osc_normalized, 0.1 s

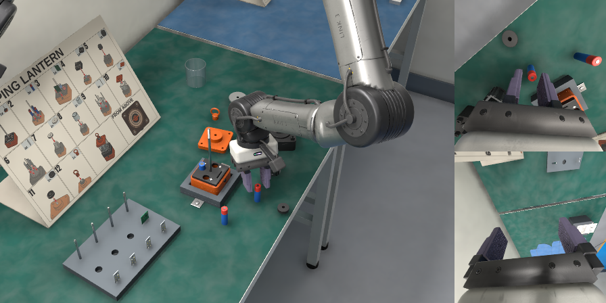R 576 -150 359, 0 0 -100, 0 100 0, 94. L 170 201 49, 19 19 -96, 71 -71 0, 30. Base. Camera 1008 584 1046, -63 -34 -70, -47 88 -1

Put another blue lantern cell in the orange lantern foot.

[0.000, 0.000, 0.000, 0.000, 0.000, 0.000, -1.00, 0.000, 0.000, 0.000, 0.000, 0.000, 0.000, 0.79, 0.000, 0.000, 0.000]
